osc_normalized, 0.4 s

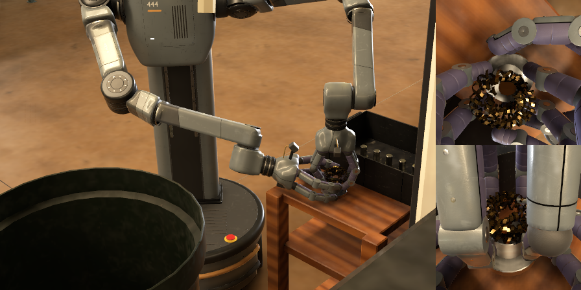R 548 482 34, 9 96 -26, 100 -9 0, 90, tips 22 -55 176, 22 54 176, -22 45 176, -22 -44 177. L 548 484 38, 0 0 -100, -9 -100 0, 35, tips 22 26 176, 22 -29 176, -22 -28 176, -22 25 175. Camera 2280 238 1093, -88 -4 -47, -2 100 -5

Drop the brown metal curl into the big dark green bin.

[0.000, 0.000, 0.000, 0.000, 0.000, 0.000, -0.20, 0.000, 0.000, 0.000, 0.000, 0.000, 0.000, 0.000, 0.000, 0.000, 0.000, 0.000, 0.000, 0.001, 0.002, 0.022, 0.000, 0.000, 0.000, 0.93, 0.000, -0.033, -0.010, 0.000, 0.038, -0.010, 0.000, 0.045, -0.016, 0.000, -0.037, -0.010]
